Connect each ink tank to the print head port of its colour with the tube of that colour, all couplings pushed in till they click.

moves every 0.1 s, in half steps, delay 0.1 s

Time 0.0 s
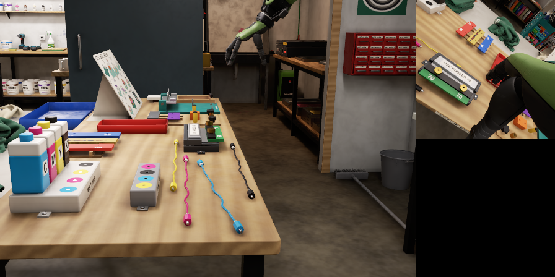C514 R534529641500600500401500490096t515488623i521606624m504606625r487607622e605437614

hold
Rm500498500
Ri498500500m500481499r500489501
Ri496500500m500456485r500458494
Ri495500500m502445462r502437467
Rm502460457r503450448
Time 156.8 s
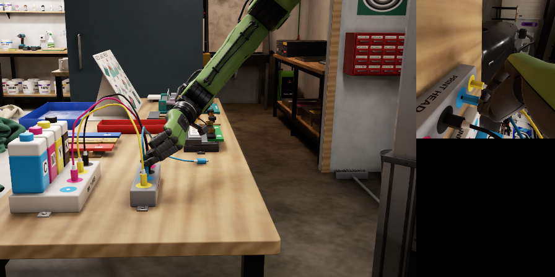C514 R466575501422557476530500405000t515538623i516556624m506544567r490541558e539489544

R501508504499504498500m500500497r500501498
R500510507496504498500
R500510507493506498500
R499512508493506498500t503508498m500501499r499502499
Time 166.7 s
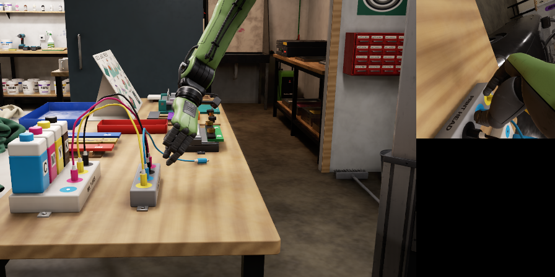C514 R478574507450587497519508402016t515524624i515569625m506542573r490541566e530469550

R508508514525560486500
R506506515521564494500
R506502518516564501500
R507500520512566503500
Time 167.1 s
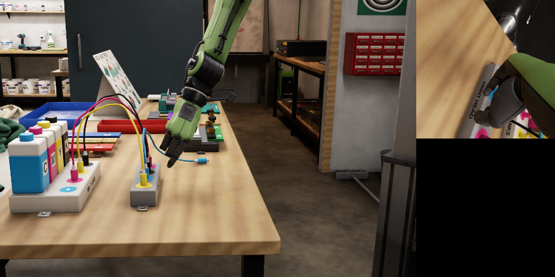C514 R480576511464588531478524406017t515524624i515569625m506543574r490541566e527465550

R510498520510566507500
R507498520509566508500
R504498519507564512500
R503498520507564512500
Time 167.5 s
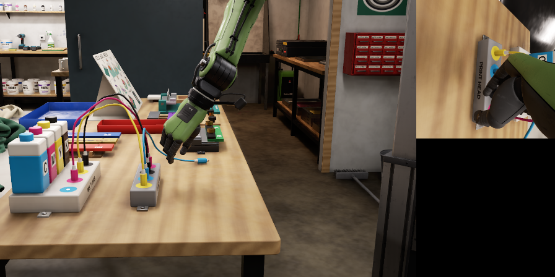C514 R482575516479584550436527428017t515524624i515569625m506543574r490541566e532471551

R502496523505564514500
R501496524505564514500
R501496524506564515500
R501494522506560515500
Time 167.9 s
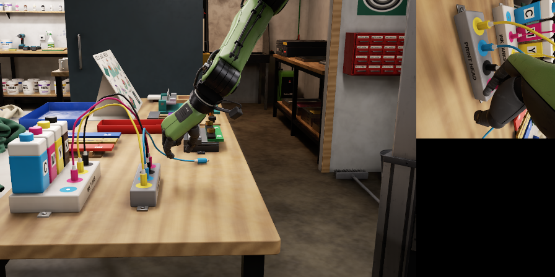C514 R484575521497581559408521466017t515524624i515569625m506543574r490541566e538480549

R500494520506554515500
R498496517505544514500
R498496514506536511500
R500496510503524508500
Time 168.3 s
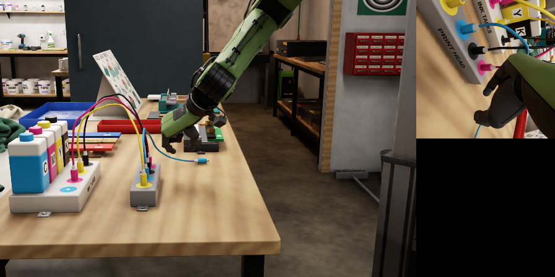C514 R484574525512580559401512503017t515524624i515569625m506543574r490541566e541488545

R501498504502510503500
hold
hold
hold
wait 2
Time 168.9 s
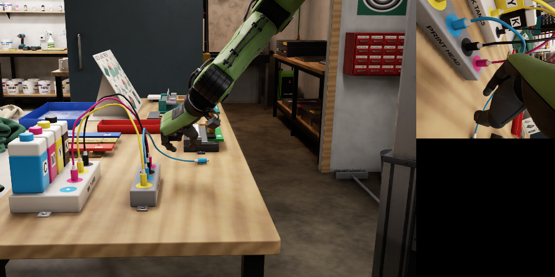C514 R484573526514579560401510510017t515524624i515569625m506543574r490541566e541491543

R498500501
hold
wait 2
B500500493
B500500477
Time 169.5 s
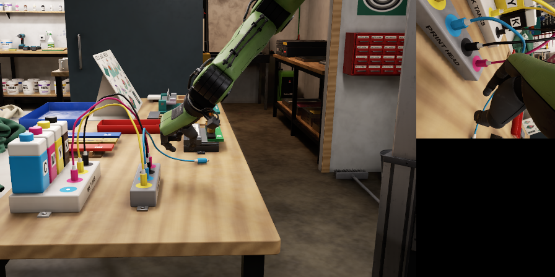C514 R484573526514579560401510510017t515524624i515569625m506543574r490541566e541490544

B500500458
R502500503 B500500447
B500500447
B500500459
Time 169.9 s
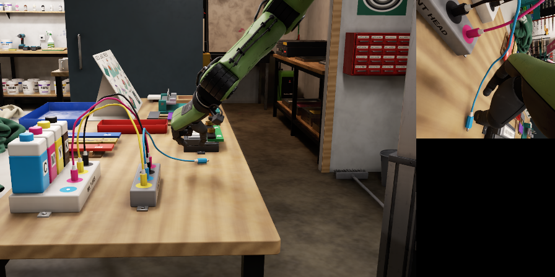C514 R493573542521579558403510522017t515524624i515569625m506543574r490541566e549490551

R500500497 B500500479
hold
R496500495
R498500497
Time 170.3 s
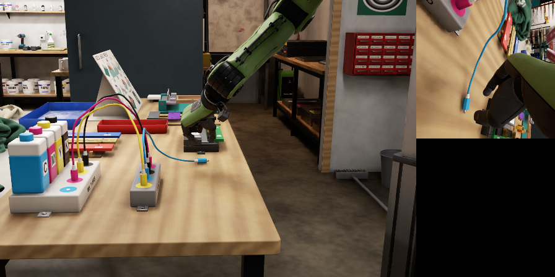C514 R497574549525579556404510527017t515524624i515569625m506543574r490541566e556490556

hold
hold
R499502508504518502500
R493506518509536506500
